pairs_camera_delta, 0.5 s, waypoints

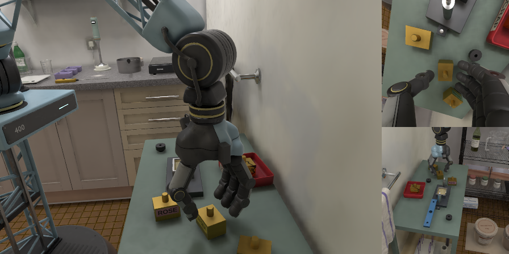R 37 148 529, 5 92 38, 91 -20 35, 51, tips 0 -38 176, 30 36 178, 0 36 178, -30 36 178. Camera 403, -5 -92 -38

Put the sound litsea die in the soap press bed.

position x=+2 y=+22 z=+8 rotation rx=+0.0 ry=+0.0 rz=-0.1 grip=+1 thumb thumb_x=+0 thumb_y=-1 thumb_z=+0 index index_x=+0 index_y=+0 index_z=+0 middle middle_x=+0 middle_y=+0 middle_z=+0 ring ring_x=+0 ring_y=+0 ring_z=+0
